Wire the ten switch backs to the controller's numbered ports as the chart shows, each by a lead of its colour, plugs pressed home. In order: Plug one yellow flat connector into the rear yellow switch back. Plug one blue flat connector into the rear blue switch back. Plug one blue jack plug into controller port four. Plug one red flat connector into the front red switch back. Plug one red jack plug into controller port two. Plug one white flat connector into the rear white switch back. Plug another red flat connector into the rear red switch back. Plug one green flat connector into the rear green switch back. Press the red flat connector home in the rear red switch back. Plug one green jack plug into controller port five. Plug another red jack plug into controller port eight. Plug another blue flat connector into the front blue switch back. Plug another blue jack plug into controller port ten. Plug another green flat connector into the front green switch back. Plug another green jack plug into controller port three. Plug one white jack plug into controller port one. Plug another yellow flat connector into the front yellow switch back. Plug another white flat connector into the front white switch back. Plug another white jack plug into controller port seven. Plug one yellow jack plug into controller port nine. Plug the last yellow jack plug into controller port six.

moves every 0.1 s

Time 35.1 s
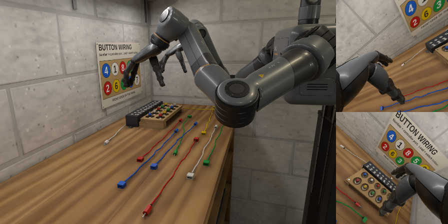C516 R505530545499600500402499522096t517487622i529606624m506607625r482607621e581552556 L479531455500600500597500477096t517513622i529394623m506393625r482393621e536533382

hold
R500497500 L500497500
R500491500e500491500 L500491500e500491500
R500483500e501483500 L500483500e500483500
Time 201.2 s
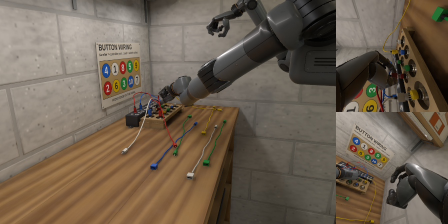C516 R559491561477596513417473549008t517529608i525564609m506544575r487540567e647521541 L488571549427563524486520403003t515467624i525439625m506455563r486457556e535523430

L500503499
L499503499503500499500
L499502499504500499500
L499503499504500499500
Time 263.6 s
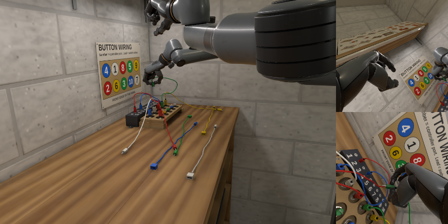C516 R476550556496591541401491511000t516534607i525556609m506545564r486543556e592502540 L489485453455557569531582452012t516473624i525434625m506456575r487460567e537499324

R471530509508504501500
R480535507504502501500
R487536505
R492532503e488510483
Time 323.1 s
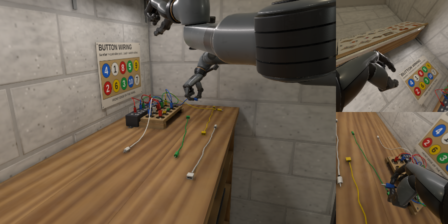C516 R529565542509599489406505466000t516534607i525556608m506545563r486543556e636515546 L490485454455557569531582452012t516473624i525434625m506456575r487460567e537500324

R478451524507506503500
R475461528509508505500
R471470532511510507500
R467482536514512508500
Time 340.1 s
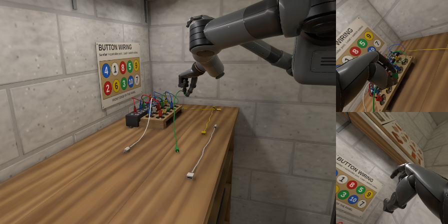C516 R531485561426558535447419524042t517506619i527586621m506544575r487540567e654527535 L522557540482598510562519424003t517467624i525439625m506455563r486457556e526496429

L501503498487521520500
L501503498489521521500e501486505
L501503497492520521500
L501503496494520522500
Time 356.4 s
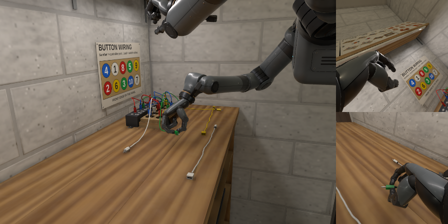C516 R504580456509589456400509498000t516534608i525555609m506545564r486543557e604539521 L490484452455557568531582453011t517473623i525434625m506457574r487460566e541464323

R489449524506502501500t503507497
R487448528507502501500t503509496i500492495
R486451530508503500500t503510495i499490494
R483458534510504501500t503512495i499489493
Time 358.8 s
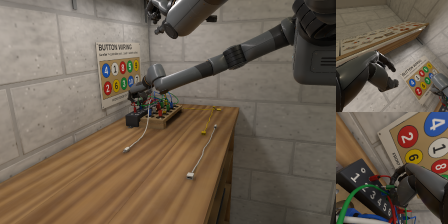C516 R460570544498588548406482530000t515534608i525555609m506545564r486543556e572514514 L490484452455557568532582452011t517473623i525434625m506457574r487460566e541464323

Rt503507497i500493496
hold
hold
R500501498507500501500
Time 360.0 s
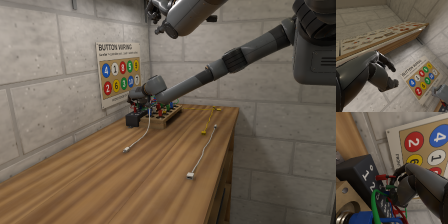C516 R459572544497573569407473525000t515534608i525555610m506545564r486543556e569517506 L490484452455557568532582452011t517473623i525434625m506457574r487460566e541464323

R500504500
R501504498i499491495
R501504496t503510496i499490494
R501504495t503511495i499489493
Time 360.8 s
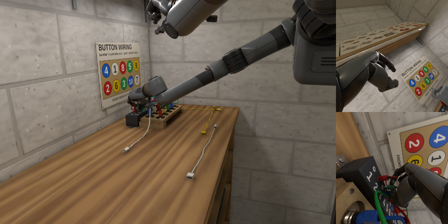C516 R459573542497574567407473526000t514535608i525555610m506545564r486543556e570518505 L491484453455557568531582452011t517473623i525434625m506457574r487460566e541464323

R500502492488499501500t505513494i499487491
R500502493484499501500t506514493i499485490
R499502493482499502500t506515493
R500502493488500501500
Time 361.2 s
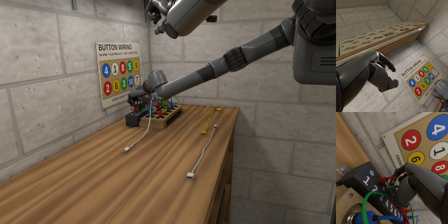C516 R459573540495587550408477531000t512536608i525556611m506545564r486543556e572516512 L491484453455557568531582452011t517473623i525434625m506457574r487460566e541464323

R499502493i499484489
R499502493498499500500 L499500498
hold
hold
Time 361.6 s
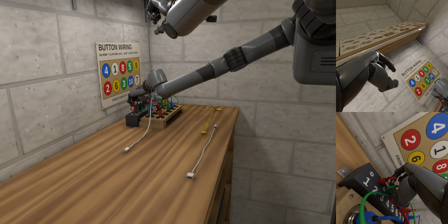C516 R459573540495587548408477531000t511536608i525556611m506545564r486543556e572516512 L490484453455557568531582452011t517473623i525434625m506457574r487460566e541464323

R500503494504499501500
R501504495509500502500
R501505496510500502500
R500507497507500501500
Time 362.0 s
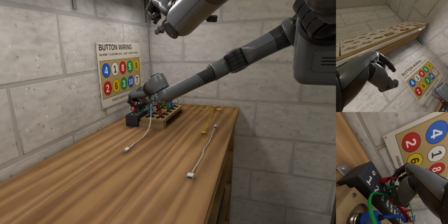C516 R459574540493581558408471528000t511536608i525556611m506545564r486543556e572518511 L490484452454557568531582453011t517473623i525434625m506457574r487460566e541464323

R500508497
R500509498501499500500
hold
hold
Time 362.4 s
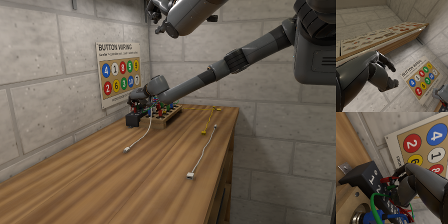C516 R459574539492579560408470527000t511536608i525556611m506545564r486543556e572518509 L491484452454557568531582453011t517473623i525434625m506457574r487460566e541464323

R500507498499500500500
hold
hold
R501507498
R502507496
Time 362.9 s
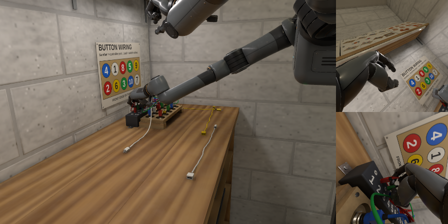C516 R459574539492580560409470527000t511536607i525556611m506545564r486543556e572518510 L491484452454557568531582453011t517473623i525434625m506457574r487460566e541464323

R501509496
R501510497
R501511497
R501513498500500500500
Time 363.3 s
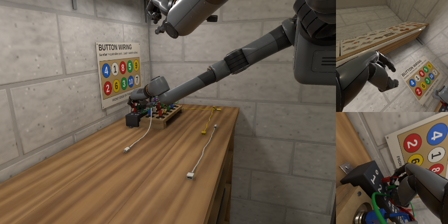C516 R459575539492579560409470527000t511536607i525556611m506545564r486543556e572519509 L491484452454557568531582453011t517473623i525434625m506457574r487460566e541464323

R501513498
R500512498499500500500
R500512497
R501512497
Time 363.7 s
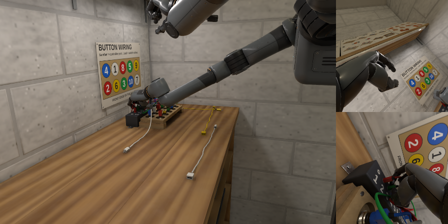C516 R459576539491579561409468528000t511537607i525556611m506545564r486543556e572519508 L491484452454557568531582453011t517473623i525434625m506457574r487460566e541464323

hold
R501511498
R501508498
R501505498
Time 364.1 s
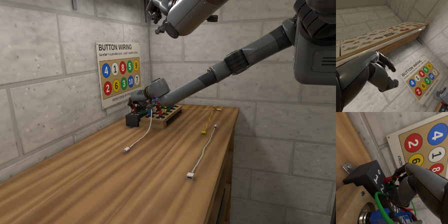C516 R459576539491579561409468527000t510537607i525556611m506545563r486543556e572519508 L491484452454557568531582453011t517473623i525434625m506457574r487460566e541464323

R501502498
R501499498499499499500
hold
R500499498
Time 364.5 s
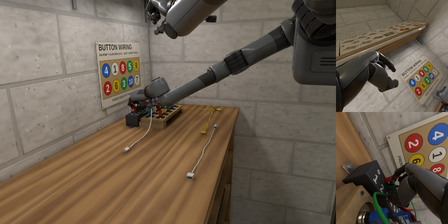C516 R459576539491579560409470527000t511536607i525556611m506545563r486543556e573519510 L490484453455557568532582452011t517473623i525434625m506457574r487460566e541464323

hold
hold
Ri499484489
Rt505506500i499492497m500499502r500499502
Rt504488508i501512506m500500506r500498506
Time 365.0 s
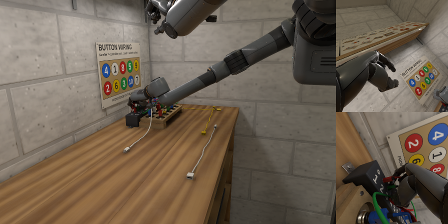C516 R459576539491579560409470527000t511536608i525555611m506545564r486543557e572519510 L490484453455557568532582452011t517473623i525434625m506457574r487460566e541464323

Rt501475510i502525508m500498508r500499506
Rt502474508i503531508m500499508r500499506
Rt505474504i502527503m500500506r500499505
Rt505476502i501511501r500499504
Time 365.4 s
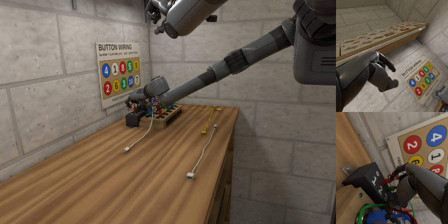C516 R459575538491579560409469527031t512517617i527586620m506543574r487541565e572519510 L490484452454557568532582453011t517473623i525434625m506457574r487460566e541464323

Rt507477501i500501500
R503507501t509479500i500496500
Rt510481500
R502509502499501500500t511482500
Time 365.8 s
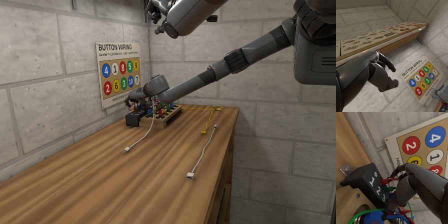C516 R459574538491579560408470526041t513508619i527587620m506544575r487540567e572518510 L491484452454557568531582453011t517473623i525434625m506457574r487460566e541464323

R503508500
R503506498t511483499
R503503496
R503499494t511485498
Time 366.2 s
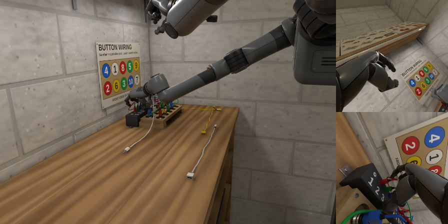C516 R460573537492580559408471527050t520498619i527587620m506544575r487540567e573518511 L490484452455557568531582452011t517473623i525434625m506457574r487460566e541464323

R502491494t506493498
R501484492t501499499e501494509
R502481490t503500499 L502499499
R502480491t497502499
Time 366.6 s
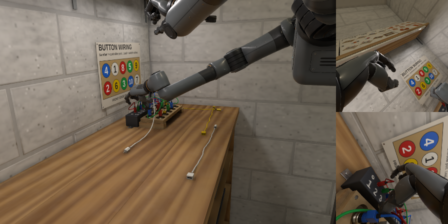C516 R460568534492580560409470528054t526495618i527587620m506544575r487540567e574517514 L490484453455557568532582452011t517473623i525434625m506457574r487460566e541465323

R501480494t495502499
R500480496t492500499
R501481497t493499499
R501481496t496505501
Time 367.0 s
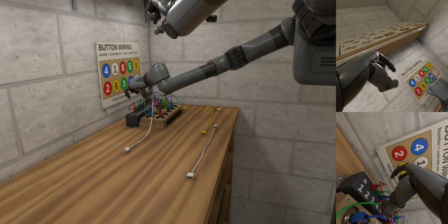C516 R460561532491580560409470527052t520497617i527587620m506544575r487540567e574515517 L490484453455557568532582452011t517473623i525434625m506457574r487460566e541464323

R501480497t498508502
R500479497t500508502
R500480498
R500482499t500502500
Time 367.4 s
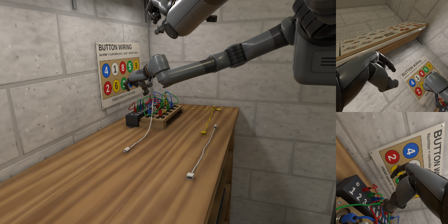C516 R460552531491580560409470527044t517505619i527587620m506544575r487540567e574512519 L490484452455557568532582452011t517473623i525434625m506457574r487460566e541464323

R500487500
R500492500
R500496500e499495502
hold
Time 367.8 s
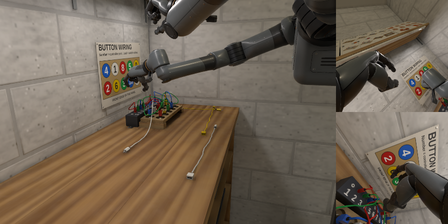C516 R460547531492580560409470528042t517506619i527587620m506544575r487540567e574510520 L490484452455557568532582452011t517473623i525434625m506457574r487460566e541464323

hold
hold
R501497495498500500500t500502497i500497496
R502494488495499501500t500508489i499491489
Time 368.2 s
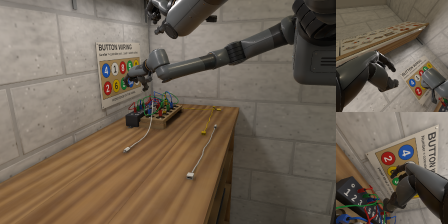C516 R461547530492580559409470528041t517507618i527585619m506544575r487540567e574510520 L490484453455557568532582452011t517473623i525434625m506457574r487460566e541464323

R502490478490499503500t500511489i499488489
R503489468485499503500t500511493i499489494
R504491457481499504500t500510497i499490498
R504497450478500504500t500511499i499492500
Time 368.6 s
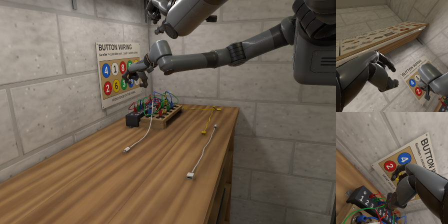C516 R462543516486590541410472533020t517520608i526571609m506544575r487540567e575512520 L490484453455557568532582452011t517473623i525434625m506457574r487460566e541464323

R503506447477501504500t500509500e500512490
R503514447477501503500t500503500i500499500e500515488
R504522449476502502500t501497499i500496498m500500499r500500499e502519485
R504527451476502501500t500495500i500498500m500499500r500500499e504521483
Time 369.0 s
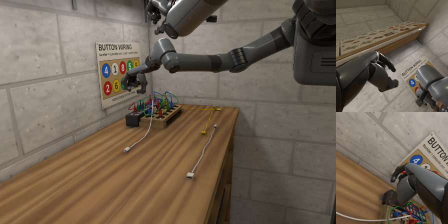C516 R463547494483598512411479541011t517528608i526566609m506544575r487540567e575519515 L490484452455557568532582452011t517473623i525434625m506457574r487460566e541465323

R503531452476503501500t500501500m500500501r500500501e505522481
R503534454476504500500i500500501m500500501r500500501
R503537458477504499500t500504500
R503539462480503499500t500504499i499495498m500500498r500500499e505513488
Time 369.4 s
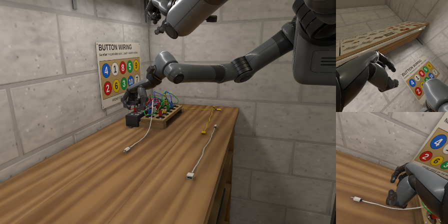C516 R464563470482595473414498551010t518528608i526564609m506544575r487540567e577528506 L490484452455557568532582452011t517473623i525434625m506457574r487460566e541464323

R502541468484503499500t500501500i500499500m500500499e503509490
R502539475489502499500t500502499i500498499e503510486
R502533480493501500500t500500501i500502501m500500501e503510484
R501526485r500500501e502507487
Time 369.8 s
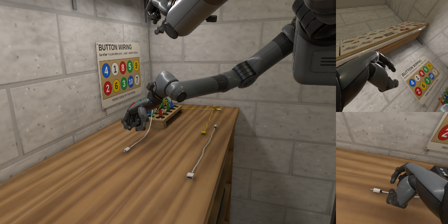C516 R465579458482588457416509553006t518530607i525562608m506544574r487540566e579532500 L490484453455557568532582452011t517473623i525434625m506457574r487460566e541464323

R501518490
R501511494t500499500i500501500
hold
hold
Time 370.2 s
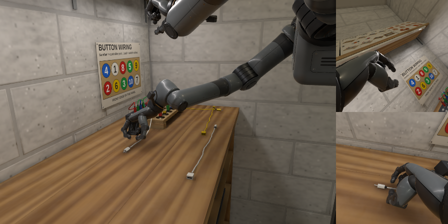C516 R465584454482588457416509553008t517529608i525563609m506544575r487540567e579534497 L490484452455557568532582452011t517473623i525434625m506457574r487460566e541464323

hold
R500500500
hold
R498502497
R496504495
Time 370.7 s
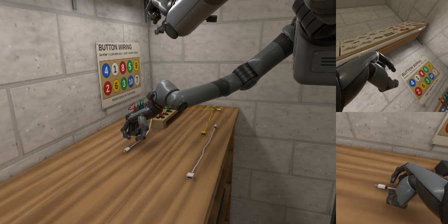C516 R465585454482588456416509553008t517529608i525564609m506544575r487540567e578533497 L490484453455557568532582452011t517473623i525434625m506457574r487460566e541464323

R493507492
R490509489500499500500
R490510488
R492511491e490492487
